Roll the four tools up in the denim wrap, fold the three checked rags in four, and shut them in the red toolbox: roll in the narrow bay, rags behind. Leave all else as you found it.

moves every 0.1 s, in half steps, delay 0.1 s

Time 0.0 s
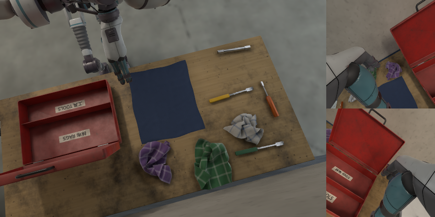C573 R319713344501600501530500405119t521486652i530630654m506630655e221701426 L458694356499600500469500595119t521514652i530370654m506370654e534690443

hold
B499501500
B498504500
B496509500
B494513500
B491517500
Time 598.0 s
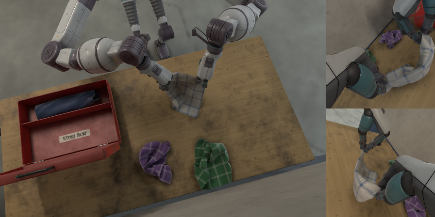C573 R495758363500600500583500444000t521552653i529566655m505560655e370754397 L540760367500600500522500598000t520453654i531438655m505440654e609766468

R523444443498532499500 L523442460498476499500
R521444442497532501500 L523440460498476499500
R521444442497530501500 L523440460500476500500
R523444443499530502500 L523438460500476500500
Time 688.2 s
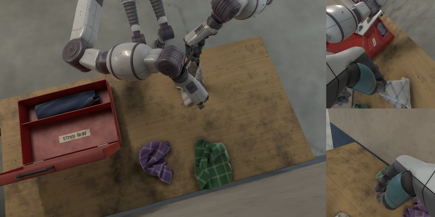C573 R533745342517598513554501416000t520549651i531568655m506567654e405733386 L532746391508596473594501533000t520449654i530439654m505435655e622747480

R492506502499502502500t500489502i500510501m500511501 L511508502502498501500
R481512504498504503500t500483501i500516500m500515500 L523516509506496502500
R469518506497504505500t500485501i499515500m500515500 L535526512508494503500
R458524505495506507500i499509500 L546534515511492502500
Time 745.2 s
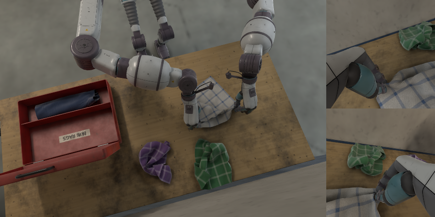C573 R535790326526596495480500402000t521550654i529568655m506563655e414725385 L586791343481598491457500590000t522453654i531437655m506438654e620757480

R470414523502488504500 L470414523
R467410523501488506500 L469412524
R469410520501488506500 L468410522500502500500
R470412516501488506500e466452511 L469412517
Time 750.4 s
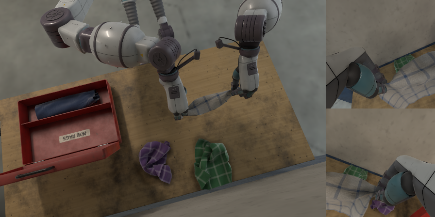C573 R514721322510599501509500400000t521550654i529568655m506563655e401693393 L567721338490599496466500594000t522453654i531437655m506438654e606721457

hold
R499500497 L498502499
R497504493 L499504494
R496510488 L496510488
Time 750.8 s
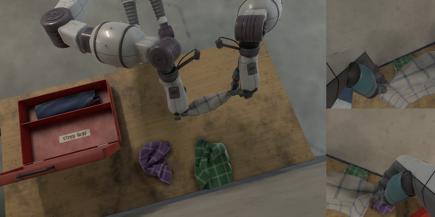C573 R514721321510599501509500400000t521550654i529568655m506563655e401693393 L566721338490599496465500594000t522453654i531437655m506438654e606721457

R490520476 L491518477
R486528464 L485528465
R482536456e496516495 L484536457501498498500
R482540459 L481540458
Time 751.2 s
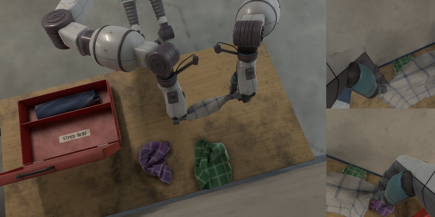C573 R512725316510599501509500400000t521550654i529568655m506563655e401696392 L564726333490599496465500594000t522453654i531437655m506438654e602723453

R483540476 L483542476
R484544499 L485544497
R488544521 L488544521
R490542539 L490544539
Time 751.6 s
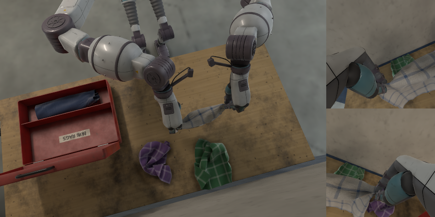C573 R508734312511599501509500400000t521550654i529568655m506563655e397701391 L561735329491600497465500594000t522453654i531437655m506438654e602727452

R493544549e466512503 L492546550
R494546551e468510504 L495546553e538528541
R496548551e471512504 L496548551e536526542
R498548552e474514502 L496546551e533526540
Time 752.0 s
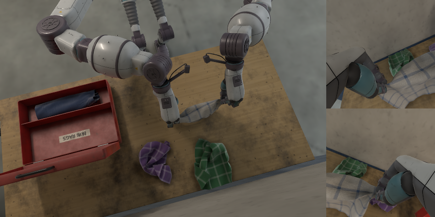C573 R507743322511599500509499400000t521550654i529568655m506563655e390703392 L560744339491600496465501594000t522453654i531437655m506438654e609734460

R498548552e477514501 L498550552e530530538
R498546552 L498548552e529530539
R498546552 L498548552e529526542
R500546553 L498546552e526524540
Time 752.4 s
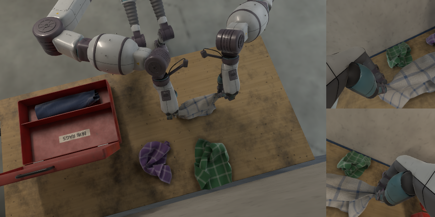C573 R506752331511599500509499400000t521550654i529568655m506563655e386706392 L559753348491600496465500594000t522453654i531437655m506438654e614738466

R499548550 L500548553502500501500e526524543
R499548550 L499546550e523524540
R498548552 L499548550e524522543
R498546552 L496548551e522520542
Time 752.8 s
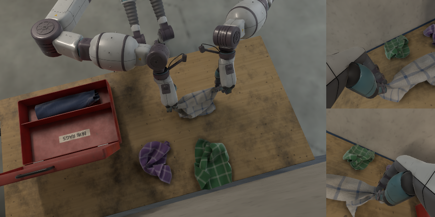C573 R506761342511599501509500400000t521550654i529568655m506563655e383709392 L559762359491599496465500594000t522453654i531437655m506438654e619744475

R497546554 L495546553
R497546554 L495544553
R495546553 L497546554
R495544553e490514500 L494546554
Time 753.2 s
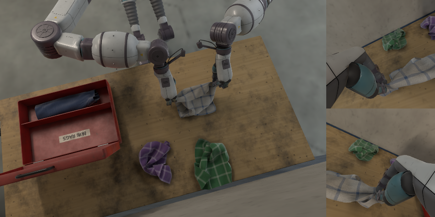C573 R505771353511599501509500400000t521550654i529568655m506563655e381713392 L558772369491599496465500594000t522453654i531437655m506438654e624748483

R494546554e493516500 L494546554
R496544555e496512499 L494544554
R497546554 L494544554
R495544553 L494544554
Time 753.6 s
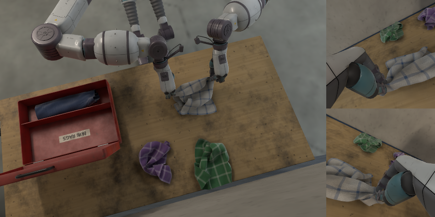C573 R504780364511599501509500400000t521550654i529568655m506563655e379716392 L557781380491600496465500593000t522453654i531437655m506438654e627752492

R494546554 L494546554e516510547
R492544553 L494544554e512506542
R495538550 L493538549e512506540
R495534543 L493534541e509508533
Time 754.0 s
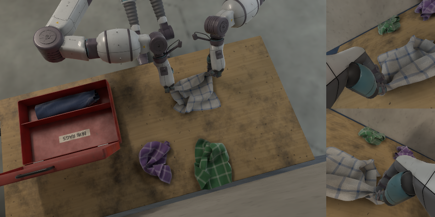C573 R503789375511599501509500400000t521550654i529568655m506563655e379720392 L555790391491600496465500594000t522453654i531437655m506438654e630754502

R497524529 L494526530
R496518519 L496516519502500501500
L499508509
hold
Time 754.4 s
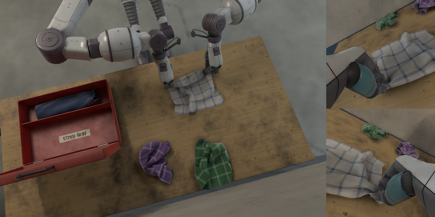C573 R502794382511599501509500400000t521550654i529568655m506563655e379723392 L554796398491599496465500594000t522453654i531437655m506438654e631755507

hold
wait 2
Rt504528487i500482492m500492495 Lt503468487i497519492m500506496
Rt502510495i501496497m500504498 Lt501487494i498503498m500494499
R501500503t500487499i501512499m500517500 Lt499509499i498484501m500483501
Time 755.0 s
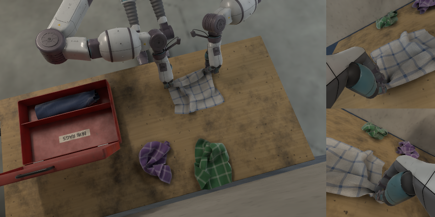C573 R502795382511599501509500400000t521550654i529568655m506563655e379723392 L554796399490599497465500594000t522453654i533438655m506437654e631755507

Rt500479500i501517500m500522501 L499500502t499518499i496477501m500479501
Rt500475501i501519501m500520501 Lt501521500i498478499m500482500
Rt500487501i500509501m500509500 Lt500513500i498484499m500490500
Lt500504500i499494499m500497500
